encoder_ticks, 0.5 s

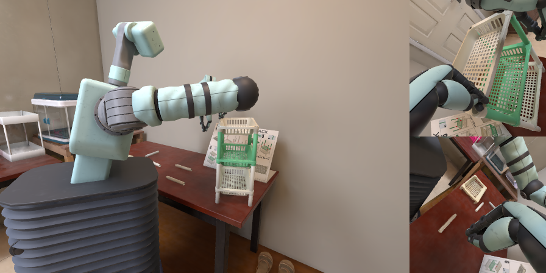R joints 108 44 -74 95 -75 78 104, 445 32 926, 0 1 -100, -54 84 0, 0, tips 13 38 103, 21 43 106, 5 41 105. L joints 77 50 -26 95 120 -104 16, 570 130 961, 2 -2 -100, -36 93 -3, 0, tips 11 -50 99, 17 -37 104, 4 -33 100. Torso joints 134. Base. Camera 98 -782 1109, 38 89 -24, 92 -39 2
3272,2550,1203,3132,1198,2940,3228,0,13,38,103,21,43,106,5,41,105,2921,2621,1756,3124,3418,860,2236,0,11,-50,99,17,-37,104,4,-33,100,134,0,0,2048

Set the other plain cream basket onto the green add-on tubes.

3276,2546,1205,3141,1196,2933,3244,0,13,40,102,20,41,104,5,41,105,2903,2628,1754,3138,3411,863,2234,1,15,-58,95,17,-31,100,4,-31,99,132,0,0,2048
